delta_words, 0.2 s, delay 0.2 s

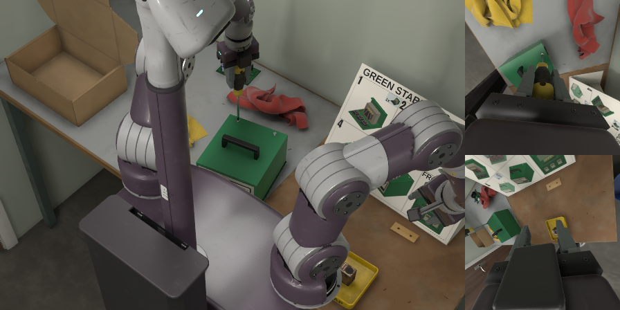R 413 1214 898, -15 87 47, 56 47 -68, 54. L 11 1224 1312, 0 100 1, 91 -1 42, 33. Base. Camera 2313, 0 76 65, 100 0 0

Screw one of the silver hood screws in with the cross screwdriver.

R right 0 L right 2 up 2 cw 34 close 33 B500500500
